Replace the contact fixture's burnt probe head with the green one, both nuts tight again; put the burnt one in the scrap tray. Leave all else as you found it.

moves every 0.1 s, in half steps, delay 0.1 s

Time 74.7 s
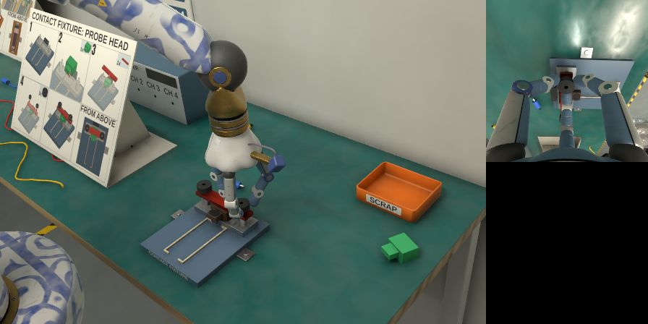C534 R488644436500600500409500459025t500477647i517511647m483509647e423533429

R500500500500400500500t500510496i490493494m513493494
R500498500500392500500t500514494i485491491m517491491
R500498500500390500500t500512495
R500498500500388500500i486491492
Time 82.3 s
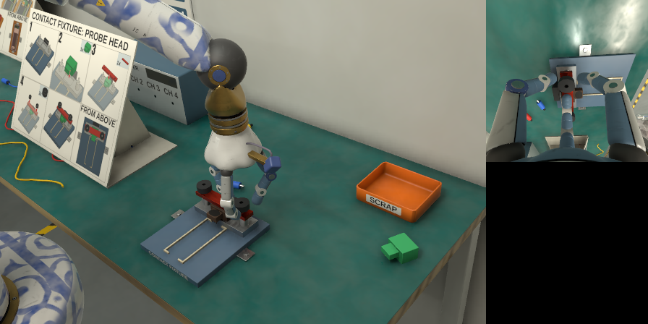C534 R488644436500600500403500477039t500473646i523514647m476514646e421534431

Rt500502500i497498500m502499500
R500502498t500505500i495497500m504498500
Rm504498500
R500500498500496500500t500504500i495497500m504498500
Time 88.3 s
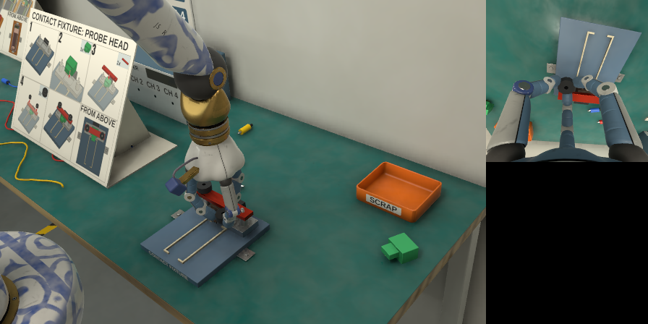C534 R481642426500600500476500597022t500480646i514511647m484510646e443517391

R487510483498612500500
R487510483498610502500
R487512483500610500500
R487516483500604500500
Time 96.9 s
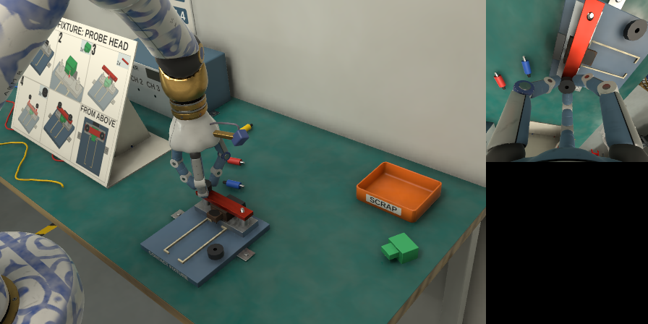C534 R471645452500600500431500427021t500481647i517509647m485509646e457529393

R500498500502432500500i480486488m518489489
hold
R500498500500496500500
hold
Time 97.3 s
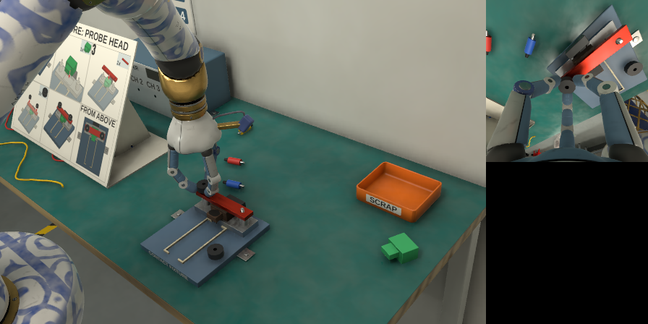C534 R471645452500600500456500410021t500481647i517509647m485509646e459530391

Rt500513494i485489491m514492492
R500498500500504500500t500504499i495496498m505497498
R500498500500508500500t500499500i501500500m499500500
R500498500500526502500t500499500i501500500m499500500
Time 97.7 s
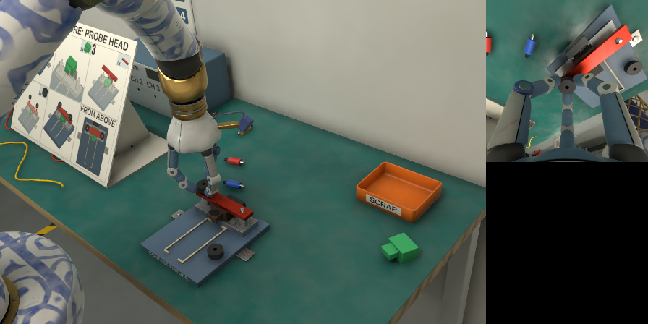C534 R471645452501600500454500411023t500480647i518510647m484510647e459530391

R500498500500548502500t500498500i501501500m499501500
R500498500500576500500t500498499i501501499m498501499
R500498500500600500500t500495499i504503499m495503499
R500498500498612500500t500493499i505504499m493503499
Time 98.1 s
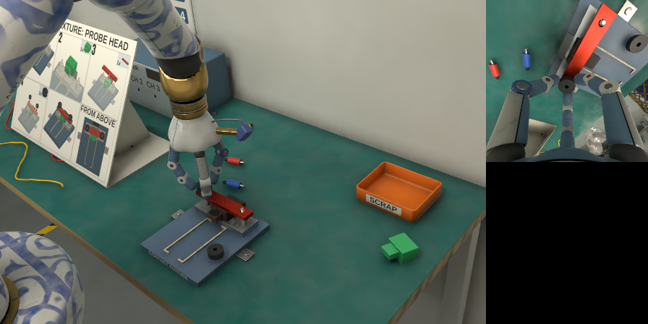C534 R471645452500600500415500447029t500477646i520511647m482512646e455527394

R500498500498612500500t500496500i504503500m494502500
R500500500500612500500
R500500500500612500500m499500501
R500500500498614500500
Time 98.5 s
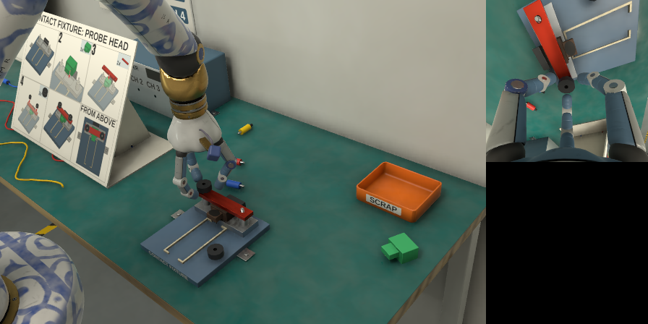C534 R471645452500600500404500528039t500472646i524514647m476514646e449524399

R500500500498612500500
R500500500500614500500
R500500500500612500500
R500498500498612500500
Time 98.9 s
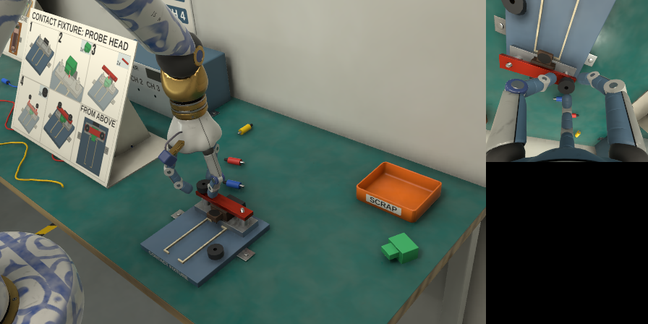C534 R471645452500600500457500590038t500472646i524514647m476513647e443523404

R500498500498612500500
R500500500500612500500
R498500500500612500500
R500500498500614500500
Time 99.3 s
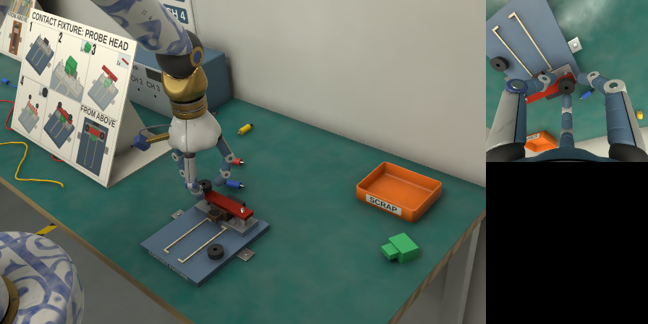C534 R471645452500600500539500592038t500472646i524514647m476513647e437522409

R500500498500612500500
R500500500498612500500
R500500500498612500500
R500500500500612500500
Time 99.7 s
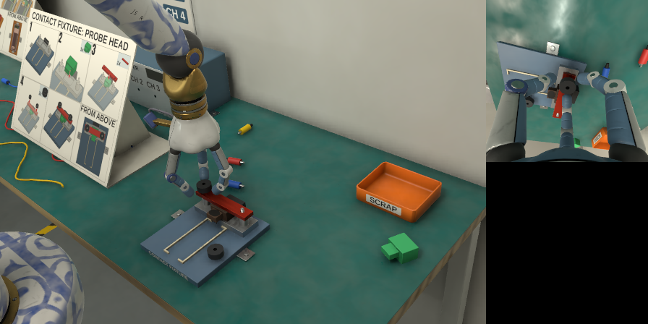C534 R471645452500600500594500533038t500472646i524514647m476513647e431522414

R500498500500612500500
R500498500500614500500
R498500500500614500500
R498500500498612500500
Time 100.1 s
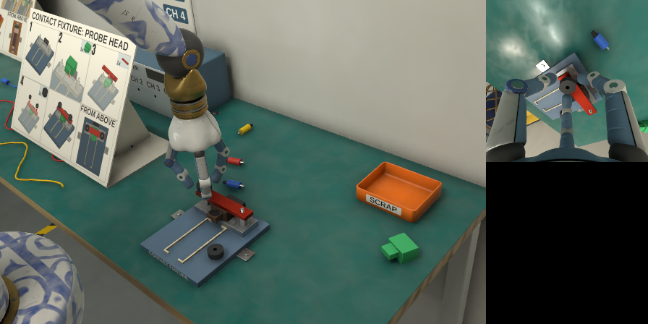C534 R471644452500600501587501451038t500472646i524514647m476513647e426523418

R500500500498612500500
R500500500498614498500
R500500498500612498500
R500500500500612500500
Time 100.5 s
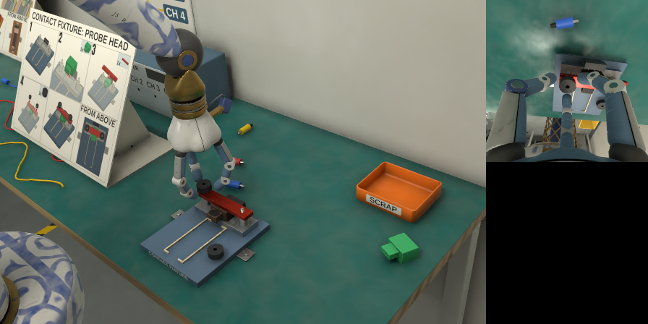C534 R471644452500600500522500402038t500472646i524514647m476513647e419525423

R500500500500612500500
R500500500498614500500
R500500500498612500500
R500500500500612500500
